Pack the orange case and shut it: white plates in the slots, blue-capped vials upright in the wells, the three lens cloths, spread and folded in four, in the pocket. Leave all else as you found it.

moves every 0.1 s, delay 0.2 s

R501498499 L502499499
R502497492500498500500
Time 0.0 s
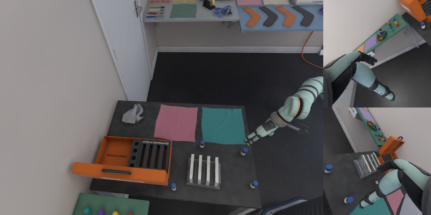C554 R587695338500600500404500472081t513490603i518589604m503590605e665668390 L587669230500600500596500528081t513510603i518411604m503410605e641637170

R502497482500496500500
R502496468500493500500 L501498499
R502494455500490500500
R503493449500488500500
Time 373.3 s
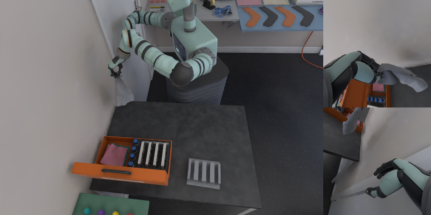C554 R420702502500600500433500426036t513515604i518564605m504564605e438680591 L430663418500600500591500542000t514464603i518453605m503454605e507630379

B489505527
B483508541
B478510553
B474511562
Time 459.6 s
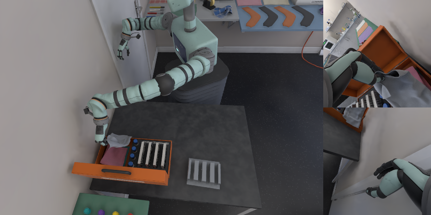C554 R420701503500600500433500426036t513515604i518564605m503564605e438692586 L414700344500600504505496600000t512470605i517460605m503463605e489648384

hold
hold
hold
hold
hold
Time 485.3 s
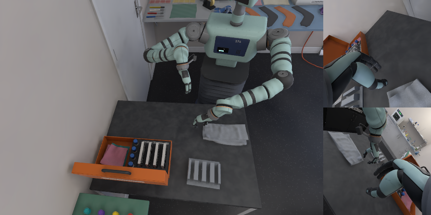C554 R517701424500600500515500401036t513515604i518564605m503564605e465692490 L534734383501600500600499506031t513483604i518440606m504439605e625670402

hold
R503501497t500501500i500499500 L506498501500497500500i500499500m500499500e502494499
R505503493500501500500t500508500i500495500m500498500 L513498500500493501500
R506506489499502500500t500502500i500499500m501500500 L520497500499490501500
R508508485499502500500t500508499i500495499m500497500 L525497500499487500500
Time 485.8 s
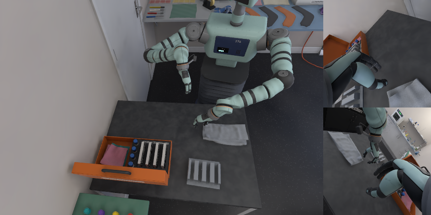C554 R518702423500600501515500401035t513516604i518563605m503564605e466693489 L536734383500600500600500509031t513483604i518439606m504439605e628667401

R509509484499502500500t500497500i500501500m500499500 L527497500500485500500
R508509484 L527497500501485500500
R508509484499502501500 L527498500501486500500e514481501
R508509483499502501500 L527498500500486500500
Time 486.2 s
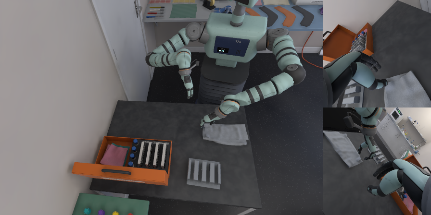C554 R520707416500600500512500401028t513520604i518560605m503561605e469697483 L546733382499600499596501529032t513483604i518439606m504438605e635657401

R508509484499502500500 L527498500500485500500
R508509484499502500500 L526498500500485500500
R508509484499502500500 L525498500500485500500
R509510483499502500500e516513488 L525498499500485500500
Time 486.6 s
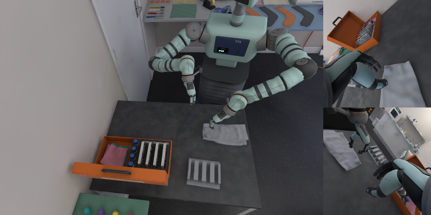C554 R523711408500600499510499400032t513517604i518562605m503561605e474701477 L558733381499600499587501550032t513483604i518439606m504438605e644653401

R511511483499502500500 L524499499500486500500
R513511484499503500500 L524500499500486500500
R515512484499503500500 L525501498500485500500
R517513484499502500500 L526502498500485500500
